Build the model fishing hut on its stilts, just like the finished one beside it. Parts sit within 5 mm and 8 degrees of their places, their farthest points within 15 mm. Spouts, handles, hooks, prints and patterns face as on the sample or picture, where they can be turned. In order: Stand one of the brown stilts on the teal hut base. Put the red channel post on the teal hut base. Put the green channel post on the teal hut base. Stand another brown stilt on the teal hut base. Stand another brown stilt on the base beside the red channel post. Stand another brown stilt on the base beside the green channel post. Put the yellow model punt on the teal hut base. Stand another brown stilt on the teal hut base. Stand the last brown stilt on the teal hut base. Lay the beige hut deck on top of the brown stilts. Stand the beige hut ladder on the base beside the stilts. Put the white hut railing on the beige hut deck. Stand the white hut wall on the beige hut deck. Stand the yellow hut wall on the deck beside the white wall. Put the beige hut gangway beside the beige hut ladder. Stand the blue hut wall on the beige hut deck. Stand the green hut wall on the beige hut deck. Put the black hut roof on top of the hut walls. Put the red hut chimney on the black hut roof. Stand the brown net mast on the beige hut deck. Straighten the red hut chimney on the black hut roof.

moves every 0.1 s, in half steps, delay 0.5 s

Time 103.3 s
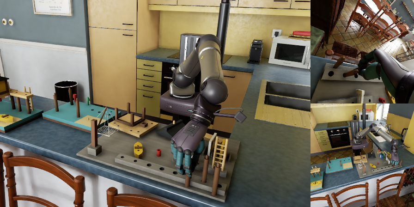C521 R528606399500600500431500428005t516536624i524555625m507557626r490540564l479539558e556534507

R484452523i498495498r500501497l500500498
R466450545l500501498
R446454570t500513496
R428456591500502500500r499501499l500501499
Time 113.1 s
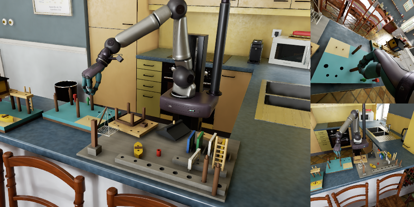C521 R432593525494600499427495432000t515542623i523551624m506559626r490542559l478541554e526500565

Ri499498499m500492496r500501498
R504504498
R507504495
R507502495t501510496i499497499m499491496r500501498l500501499
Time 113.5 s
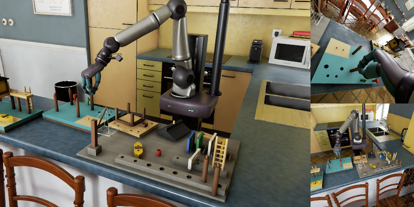C521 R432593525496600500427497432000t515541624i523551624m507558626r490542559l478541553e527500565

R505500497t501508497i499498499m499493497
R504498498t500503499i500499500m500498499r499500500l500500499
Rt500499500i500501500m501501500r500499501l500499501
Rt500496500i500504500m501503500
Rt500494500i500506500m500505500
Rt500493501i501508501r500498503l501499503
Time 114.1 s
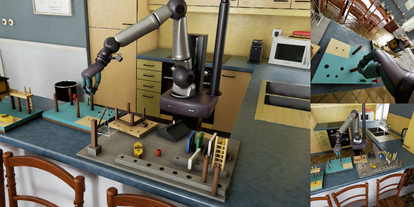C521 R432593524495600500427497432000t515541623i523551624m506559626r490543557l478542552e527500565

Ri501506501m500503499r500497504l501499504
Ri500504501m500499499r500499506
Rm500498499r500500504l500500503
Ri500501500r500501503
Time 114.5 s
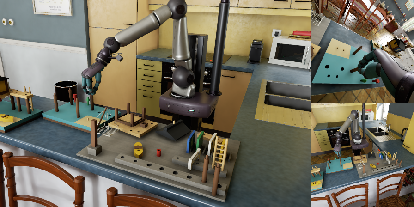C521 R432593524496600500427497431003t515539623i523553624m507560626r490542557l478541552e527500565

R502496501i500501500r500500502l500500502
R502486501m500499500r500500502
R502474501
R508462496500502500500
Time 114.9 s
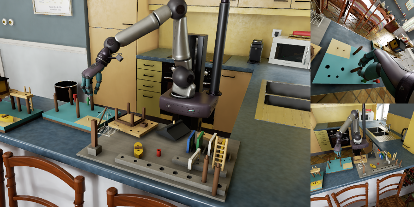C521 R432593524496600500427497431014t514533624i524560625m507564625r490540562l479540556e527500565

R519454487500504500500t500494500i500506500m500505500l501499501
R542456464500510500500t500485500i500515500m500515500
R562464442498516499500
R583478420500522497500
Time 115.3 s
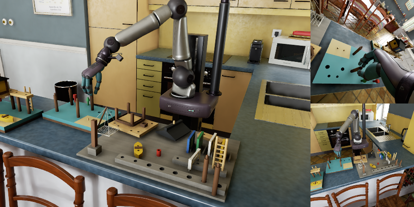C521 R432592524496600500427497432014t515533625i523561625m506562625r490540565l478540558e528499566

R595488405500524497500
R603498393498528499500
R603506386498530499500
R601514379498532499500
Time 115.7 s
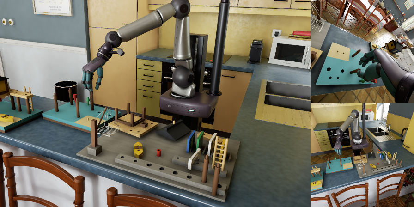C521 R436585520496600500425497434031t514524625i523570625m506570625r490540566l479539559e534498569

R599518372498532499500
R596526366498532499500
R593532364498532499500
R587538365498532499500
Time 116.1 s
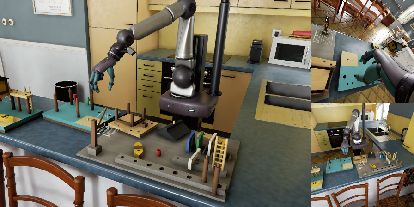C521 R450583506498600501417498444043t514518625i523576625m506576625r490540566l479539560e539498572

R583544364498532499500
R573550369498530499500
R566556378498526499500
R552560395498522499500
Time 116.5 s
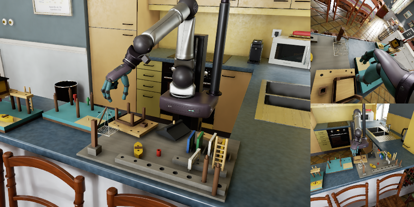C521 R469586482499600501408499461043t514518625i523576625m506576625r490540566l479539560e539499560

R540560416498518499500
R527556442498512499500
R516548464498508499500
R508534484
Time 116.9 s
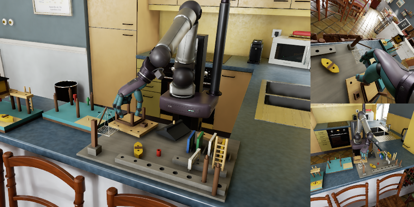C521 R482593461499600501403499477043t514518625i523576625m506576625r490540566l479539560e541504544

R502522494
hold
hold
hold
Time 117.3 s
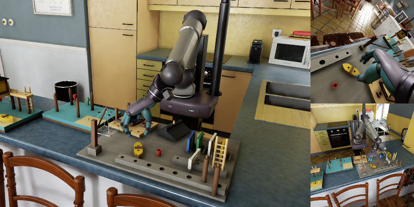C521 R490604444500600501401500489043t514518625i523576625m506576625r490540566l479539560e544515525

hold
hold
hold
hold
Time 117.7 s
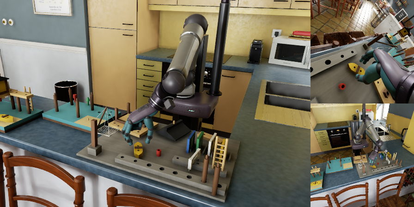C521 R490608443500600500401500490043t514518625i523576625m506576625r490540566l479539560e544516523

R497498503
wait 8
R499504504
R499512504
R498522506
R497530503
R497532503
R499530504t501506500i500495500m500495500
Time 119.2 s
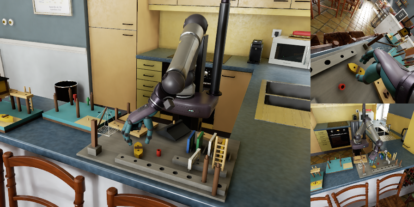C521 R490608443500600500401500490043t514518625i523576625m506576625r490540566l479539560e544516523

R499520504
R499512504t500506500i500495500m500495500
Rt500505500i500495500m500495500
Rt500504500i500495500m500495500
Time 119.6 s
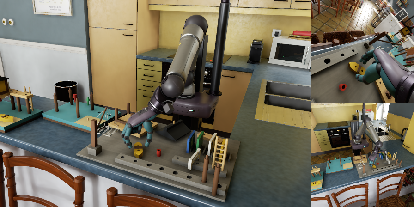C521 R490612443500600500401500490043t514518625i523576625m506576625r490540566l479539560e544517522

R499500502t500504500i500495500m500495500
Rt500500499i500499500m500495500
Rt500504499i500499500m500499500
Rt501510498i500497499m500498499r500500498l500500498
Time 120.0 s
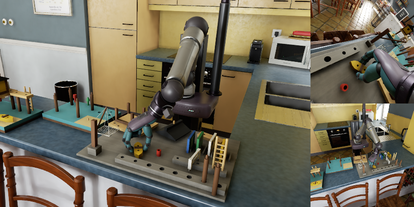C521 R490616443500600500401500490031t515524625i523570625m506570625r490540566l479539560e544518520

Rt501515497i499495499m500497498r500500497
Rt501513497i499494498m500495498l501500497
Ri499493498m499493498r500500497
Rt501512497r500500497l501501497
